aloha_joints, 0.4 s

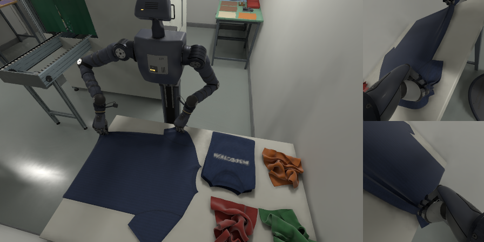R joints 3 70 -36 122 27 -48 49, 420 -309 849, 0 0 -100, 99 15 0, 1, tips 16 37 125, 22 52 126, 3 53 126, -12 47 122, -27 49 110. L joints -29 22 -9 140 20 -70 -9, 301 162 848, 0 0 -100, -85 52 0, 0, tips 15 -37 125, 21 -50 126, 4 -47 125, -12 -47 122, -28 -49 109. Torso joints 754. Base. Camera 1014 327 1767, -65 -13 -75, -20 98 -1
[-0.502, 0.379, -0.159, 2.437, 0.353, -1.215, -0.149, 0.00, 0.015, -0.037, 0.125, 0.021, -0.050, 0.126, 0.004, -0.047, 0.125, -0.012, -0.047, 0.122, -0.028, -0.049, 0.109, 0.050, 1.229, -0.622, 2.133, 0.468, -0.830, 0.859, 0.01, 0.016, 0.037, 0.125, 0.022, 0.052, 0.126, 0.003, 0.053, 0.126, -0.012, 0.047, 0.122, -0.027, 0.049, 0.110, 0.754, 0.000, 0.000, 0.000]

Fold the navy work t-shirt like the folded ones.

[-0.512, 0.374, -0.166, 2.440, 0.340, -1.209, -0.149, 0.00, 0.019, -0.074, 0.106, 0.019, -0.029, 0.115, 0.005, -0.038, 0.120, -0.012, -0.047, 0.122, -0.028, -0.049, 0.109, 0.034, 1.240, -0.618, 2.137, 0.460, -0.817, 0.869, 0.00, 0.019, 0.073, 0.106, 0.019, 0.031, 0.116, 0.005, 0.042, 0.120, -0.012, 0.048, 0.122, -0.027, 0.049, 0.110, 0.754, 0.000, 0.000, 0.001]
